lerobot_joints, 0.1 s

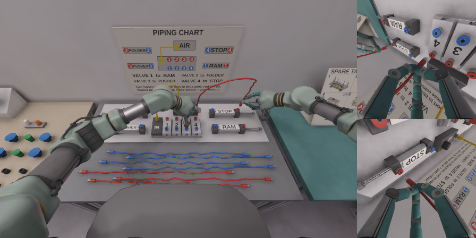R joints 67 53 -85 65 144 -39 -58, 666 -339 135, 58 56 -60, 41 44 80, 0, tips 0 -3 144, 7 2 148, -7 2 148. L joints 57 16 -68 85 70 -60 25, 603 -86 136, 40 -61 -69, -43 54 -72, 0, tips 0 4 143, 7 -1 147, -7 -2 146. Torso joints 460. Base. Head 0 50. Camera 104 -2 671, 64 0 -77, 0 -100 0
{"right_j1.pos": 66.5, "right_j2.pos": 53.5, "right_j3.pos": -85.0, "right_j4.pos": 64.6, "right_j5.pos": 144.0, "right_j6.pos": -39.0, "right_j7.pos": -58.2, "right_grip.pos": 0, "right_thumb_x.pos": 0.0, "right_thumb_y.pos": -3.3, "right_thumb_z.pos": 143.7, "right_index_x.pos": 7.4, "right_index_y.pos": 1.9, "right_index_z.pos": 147.8, "right_middle_x.pos": -7.3, "right_middle_y.pos": 2.3, "right_middle_z.pos": 147.5, "left_j1.pos": 57.0, "left_j2.pos": 15.8, "left_j3.pos": -67.7, "left_j4.pos": 85.3, "left_j5.pos": 69.5, "left_j6.pos": -60.1, "left_j7.pos": 24.6, "left_grip.pos": 0, "left_thumb_x.pos": 0.0, "left_thumb_y.pos": 4.3, "left_thumb_z.pos": 142.9, "left_index_x.pos": 7.2, "left_index_y.pos": -1.3, "left_index_z.pos": 146.6, "left_middle_x.pos": -7.4, "left_middle_y.pos": -1.8, "left_middle_z.pos": 146.5, "t1.pos": 460.3, "forward.pos": 0.0, "left.pos": 0.0, "turn_left.pos": 0.0, "pan.pos": 0.0, "tilt.pos": 50.1}

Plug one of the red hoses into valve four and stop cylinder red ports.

{"right_j1.pos": 66.5, "right_j2.pos": 53.5, "right_j3.pos": -85.1, "right_j4.pos": 64.6, "right_j5.pos": 144.0, "right_j6.pos": -39.0, "right_j7.pos": -58.2, "right_grip.pos": 30, "right_thumb_x.pos": 0.0, "right_thumb_y.pos": 18.5, "right_thumb_z.pos": 127.7, "right_index_x.pos": -29.6, "right_index_y.pos": -17.2, "right_index_z.pos": 112.3, "right_middle_x.pos": 29.6, "right_middle_y.pos": -16.9, "right_middle_z.pos": 112.6, "left_j1.pos": 57.0, "left_j2.pos": 15.8, "left_j3.pos": -67.7, "left_j4.pos": 85.3, "left_j5.pos": 69.5, "left_j6.pos": -60.1, "left_j7.pos": 24.6, "left_grip.pos": 26, "left_thumb_x.pos": 0.0, "left_thumb_y.pos": -15.6, "left_thumb_z.pos": 128.7, "left_index_x.pos": -27.6, "left_index_y.pos": 15.9, "left_index_z.pos": 114.2, "left_middle_x.pos": 26.9, "left_middle_y.pos": 15.6, "left_middle_z.pos": 115.0, "t1.pos": 460.3, "forward.pos": 0.0, "left.pos": 0.0, "turn_left.pos": 0.0, "pan.pos": 0.0, "tilt.pos": 50.0}
